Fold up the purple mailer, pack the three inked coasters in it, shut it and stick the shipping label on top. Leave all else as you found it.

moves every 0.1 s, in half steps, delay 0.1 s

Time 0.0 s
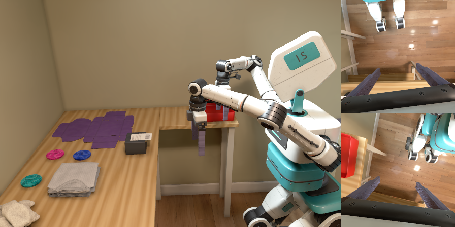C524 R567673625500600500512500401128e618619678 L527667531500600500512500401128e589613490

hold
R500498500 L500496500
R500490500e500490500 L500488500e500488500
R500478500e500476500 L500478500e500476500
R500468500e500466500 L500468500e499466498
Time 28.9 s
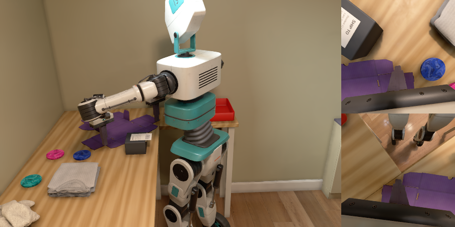C524 R474711692500600500431500428000e540657724 L404711619500600500431500428000e413627546

hold
R500504500 L500504500
R501520496 L503520503
R500534494500502500500 L506536505500502500500
R498532494 L506532507
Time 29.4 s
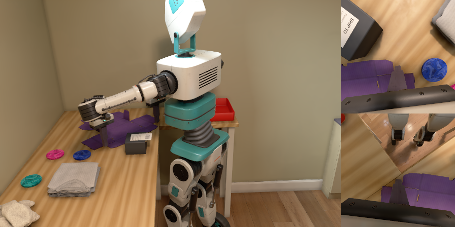C524 R474714691500600500431500428000e541658724 L405714620500600500431500428000e413627547

R496522495 L506520507
R496512495 L507510510
R496506495 L512502513
L512494513
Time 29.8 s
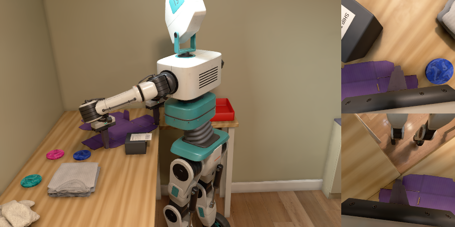C524 R474717691500600501430501428000e541659722 L406717621500600500430500428000e413630549

L509484508
L507472508
L510466512
L513464515
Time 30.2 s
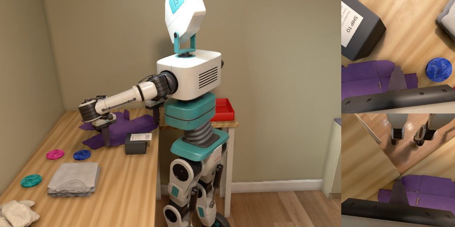C524 R474717691501600501430501428000e540659722 L407713622500600499431499428000e412629550

L518464520
L524466526510500491500
L530472531516502485500
L539484541521502479500
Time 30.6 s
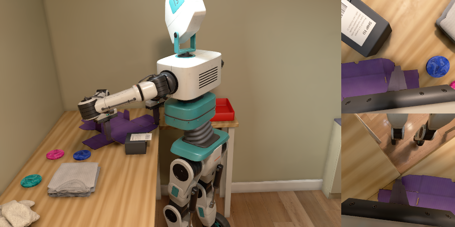C524 R474717691501600501430501428000e540659722 L410705625503600503431504428000e412627550

L550498550524502476500
L546512549524500476500
L542526544524500476500
L534538538521500479500e507522496
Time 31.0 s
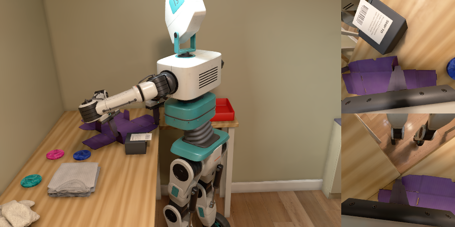C524 R474717691500600501430501428000e540659722 L420706635519596519433527431000e413629548

L527544529518500484500e506518498
L518542520510500491500e505520503
R494506495 L509534510503500497500
R491506490 L504518505
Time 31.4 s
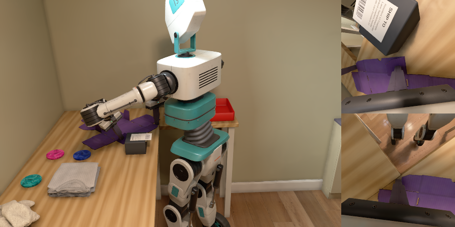C524 R474717691501600501430501428000e540659722 L425714641529591529436541435000e414634549

R487504485
R485496484
R484484482
R485472484
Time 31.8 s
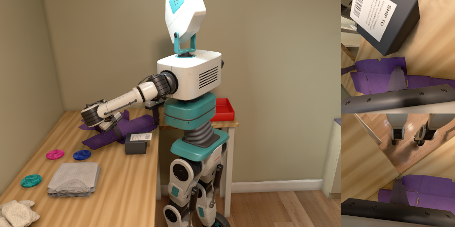C524 R473716690502600502430502429000e539659722 L425715641528592529436540435000e414635549

R482464482
R480462481e479480506
R476462476495498506500e477470513
R471468471489498512500e488480510
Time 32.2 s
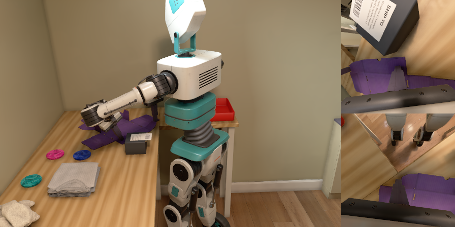C524 R471709688502600502430502429000e535657722 L424715640527592529436540434000e414634549

R467474464482500518500
R458486456478500523500
R449500446474498524500
R451512452476500524500 L504508501
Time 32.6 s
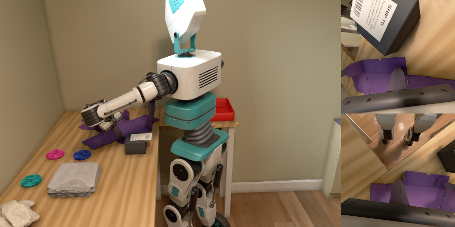C524 R464704681490599489431485429000e535655724 L425715641528592529436540435000e414634549

R458524456476500524500e528536481
R465538465479500521500e533540478
R471546473484500517500
R480542481491500511500
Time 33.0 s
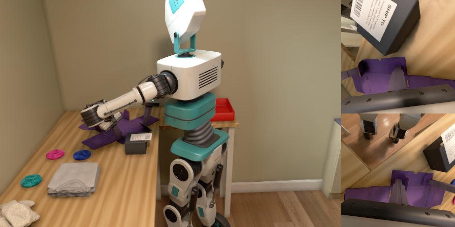C524 R456710672475593473435463433000e539662720 L425715641528591529436541435000e414635549

R488532489
R494518495
R497510497
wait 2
R512476513503500495500 L487474485495500504500
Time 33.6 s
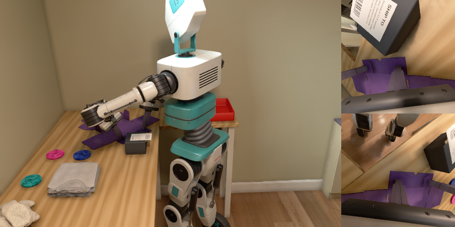C524 R454715670472592471437460434000e542665717 L425715641528591529436540435000e414634549

R530446533508500491500 L469446465490500507500
R551444554516500485500 L447442447484500515500
R562464561523498479500 L440460438479502521500
R543482546518490484500 L453468462489512518500
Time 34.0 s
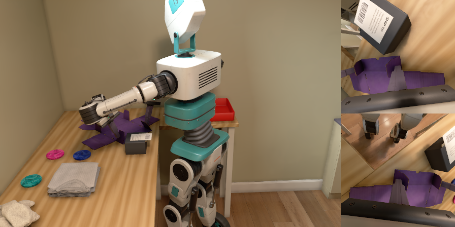C524 R460707677478595477434468432000e542661722 L419707634522595523434531432000e414629546

R521494521510478493500 L472468489501524510500
R514500511506464498500 L478458504510540507500
R514502513508454498500 L476450511517550508540
R514502513508450500500 L485460527517556510540
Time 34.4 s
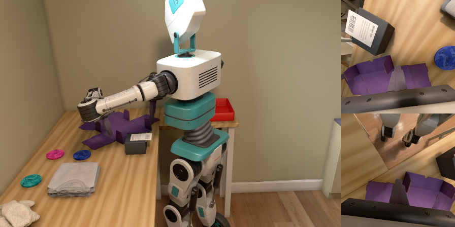C524 R467704683487598484445480419000e541656725 L411699630516597519420523445000e413625544

R514502513508448500500 L495478547517556510540e489496528
R516502512508448500500 L505492561517556510540e487502541
R514502513508448500540 L510500568517556510540
R510502507508450500540 L512502569519556509537
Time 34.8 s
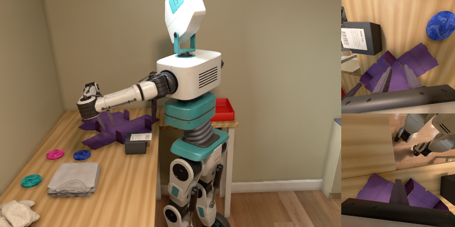C524 R470705686493599487480486403000e541653727 L409693639518595524403522486053e412624549

R505502503506450500540 L516506570519556509500
R499502496506450500540 L528516573517552510500
R495504491508448500540 L540526580515546510500
R493506490508448500540 L553538582513540509500
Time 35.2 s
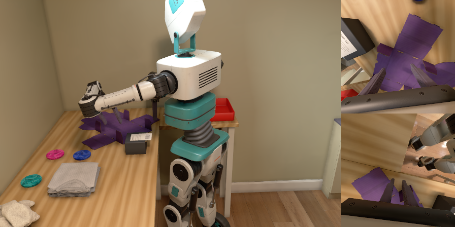C524 R471705686497599490518491402038e538650728 L413694654524593528406515529090e410628561

R493506490508450500523 L562546582512536507500e507526573
R493504490509450502500 L565548585514536506500
R493504490509450502500 L562546582512534507500
R493504492506460500500 L550538565510528505500
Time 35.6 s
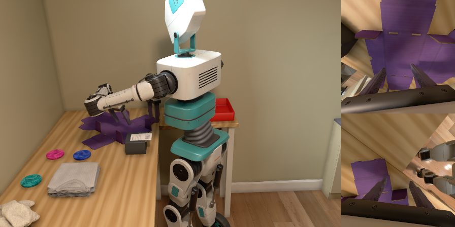C524 R470706684500600497554497416080e532648727 L426703673527591530418506557090e412635578

R494502495504474499500 L534524544507518504500
R497500497502486499500 L517512524505510503500
L507504508
L502502501
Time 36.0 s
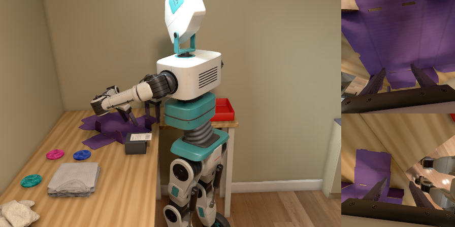C524 R469707683500600500572500430080e529647726 L434710683529591530428500570090e415639589

hold
hold
hold
hold
R477504480 L501518502
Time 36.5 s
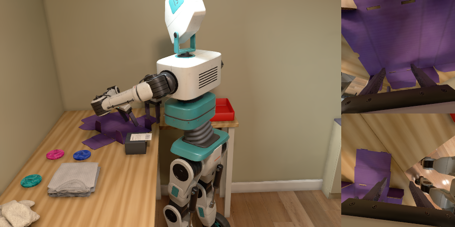C524 R469707683500600500572500430080e529647726 L435710684529591530428500570090e415639588

R456508463500498500500 L501536504
R455506467 L501544502
R467504487 L498540501
R478502502 L500532500
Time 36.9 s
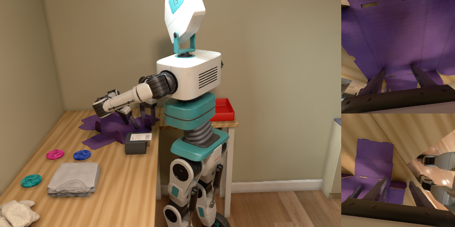C524 R461708677500600500572500431080e522648722 L435715684530590531428500570090e417642589

R481502514
R482492516
R482482518e492482507
R477478521
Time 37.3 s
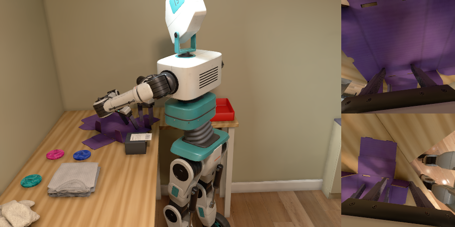C524 R458706678501600500572499431081e519647720 L435715684530590531428500570090e417642590

R474478526
R471478529
R468480534
R467486537
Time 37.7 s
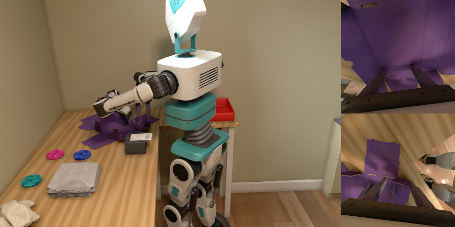C524 R454701682501600499572498431081e517643721 L434715684530590531428500569090e417642590

R465494537
R465502537
R467508537
R468514534
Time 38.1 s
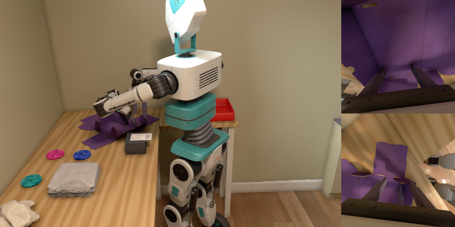C524 R447698688501600499572498431080e514640721 L434715685530590531428500569090e417642590

R472520531
R475524528
R483522522
R499506504
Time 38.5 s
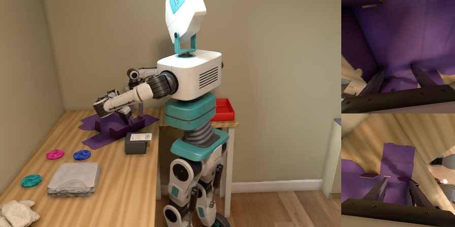C524 R442700693501600499572499431080e512639719 L434715685530590531428500569090e417642590

R512484492502500501540
R508462498502500501540
R489450514501500502540
R463466536497500497540
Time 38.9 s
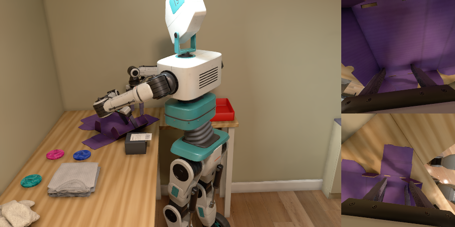C524 R443694693500600500572500431080e512637720 L434715685530590531428500569090e417642590

R440490557494500493540
R433508563494500493525
R438520558494500495500
R458540541
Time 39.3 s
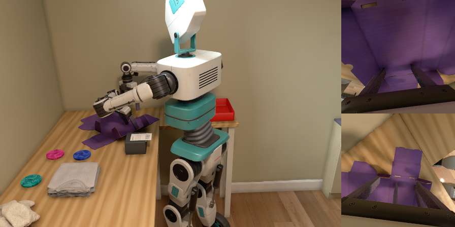C524 R431692704505600496572494431128e504631715 L434715685530590531428500569090e417642590

R478556523
R489546512
R493522506
R497508503
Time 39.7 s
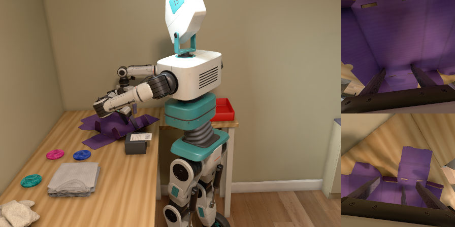C524 R427700708505600495572493431128e498631708 L434715685530590531428500569090e417642590

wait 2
R499504502
hold
R499504502
R497506503
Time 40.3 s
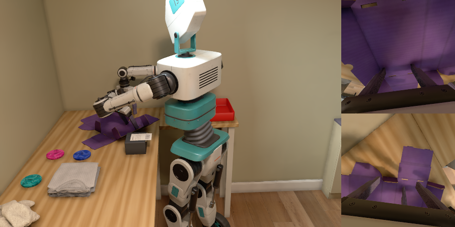C524 R427701708505600495572493431128e498631708 L434715685530590531428500569090e417642590

hold
hold
hold
R498522501500498500500
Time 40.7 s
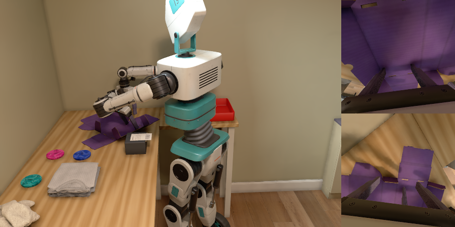C524 R427701709505600495572493431128e498631708 L434715685530590531428500569090e417642590

R499540498
R506532492499498498500
R513512488
R515494487
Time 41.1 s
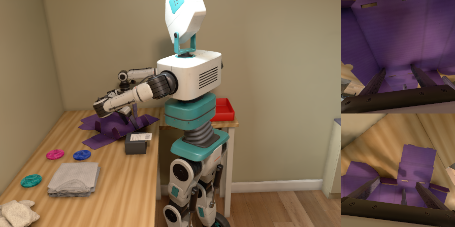C524 R428706707505600496573493432128e499634707 L434715685530590531428500569090e417642590

R518484484497500497500e509496518
R521478479491500492500e503488512
R523478479491500490500
R528480473488500489500
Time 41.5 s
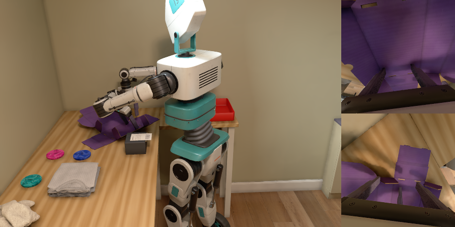C524 R430701705505600495573492432128e501633711 L434715685530590531428500569090e417642590

R533482470488498487500
R537488468490498486500
R536496467490500488500
R535504469491500490500
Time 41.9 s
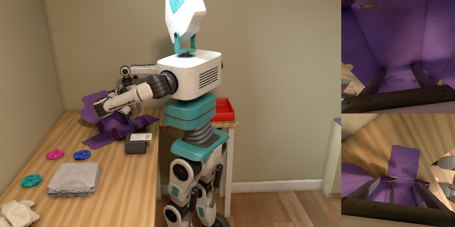C524 R436696700510599490572486432128e503633713 L434715685530590531428500569090e417642590

R535510471
R533516471493500492500
R530520475
R527526478496500495500
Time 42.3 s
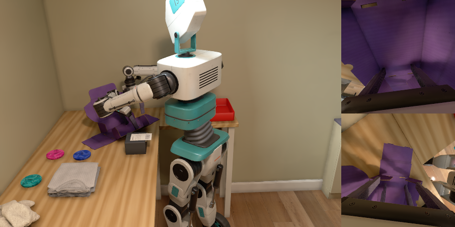C524 R442696694512599489572484433128e507635716 L434715685530590531428500569090e417642590

R523528481499500498495
R514530490503498503500
R504526499504498505478
R496522507500500500500
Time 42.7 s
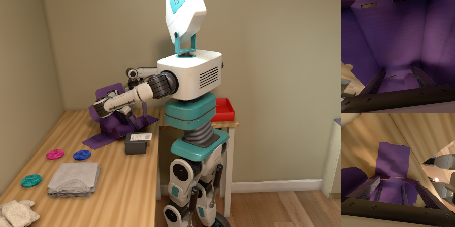C524 R445698691507600493573490432125e511639718 L434715685530590531428500569090e417642590

R490524515499500496478
R487526518499500498500
R486526517502500501487
R487528518503500503500
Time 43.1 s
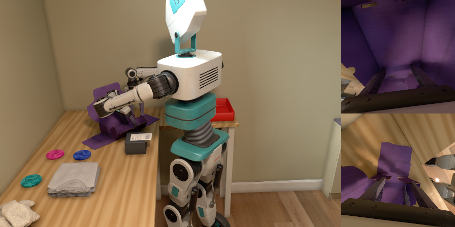C524 R443698693507600493573491432081e510638718 L434715685530590531428500569090e417642590

R487526514506500505492
R490530515509500508500
R491530513509500510482
R494534508
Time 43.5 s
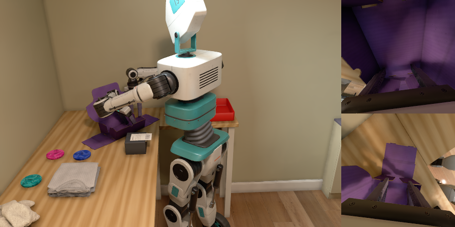C524 R441699694500600499573499432058e511638718 L434715685530590531428500569090e417642590

R497532503
R498538501
R498542499
hold
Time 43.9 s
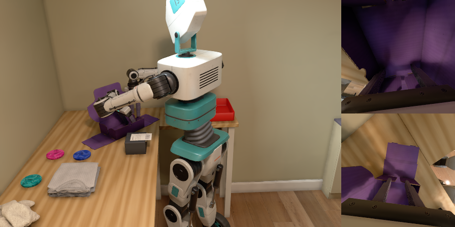C524 R440700695498600500573501432049e511639719 L434715685530590531428500569090e417642590

R502542501499500496500
R503542503
hold
L503528495
L497508490497500503500e494492493
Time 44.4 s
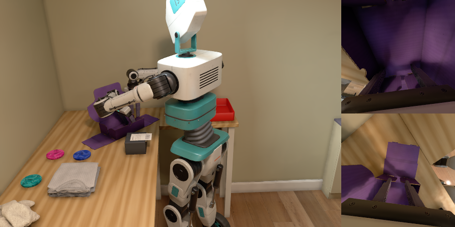C524 R439700694498600501573502432048e511639718 L434715685530590531428500569090e417642590

R503542503499500496488 L491480484495500504500e486476489
R503544503 L477436480493500506500e478456483
R505546503 L467402474494500508500
L452412458492500509500
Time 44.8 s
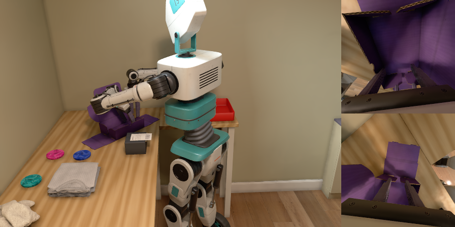C524 R439700694498600501573503432046e511639718 L432705681526592528428500569090e414637588

L438436439490498507500
L428454425490498507500
L423466421490496507460
L426480426488484503460e491472442
